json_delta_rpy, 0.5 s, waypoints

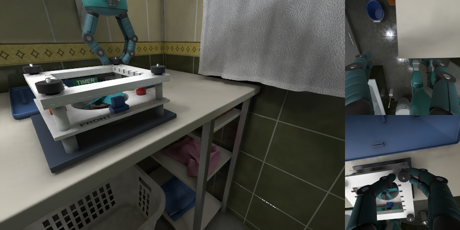R 557 -210 852, 1 0 -100, -2 -100 0, 28, tips 0 -23 145, 12 22 146, -12 22 147. L 382 269 904, 0 0 -100, 0 -100 0, 126, tips 0 75 145, 12 -74 147, -12 -74 147. Base. Head -40 26. Camera 160 -59 892, 69 -58 -44, -64 -77 0

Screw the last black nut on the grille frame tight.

{"right": {"position": {"x": -1.9, "y": -1.2, "z": 0.1}, "rotation": {"roll": -0.6, "pitch": 0.7, "yaw": 67.5}, "grip": 0.23, "thumb": {"thumb_x": 0.0, "thumb_y": -0.2, "thumb_z": 0.0}, "index": {"index_x": 0.0, "index_y": 1.0, "index_z": 0.0}, "middle": {"middle_x": 0.0, "middle_y": 0.2, "middle_z": 0.0}}, "left": {"position": {"x": 0.0, "y": 0.0, "z": -0.1}}}
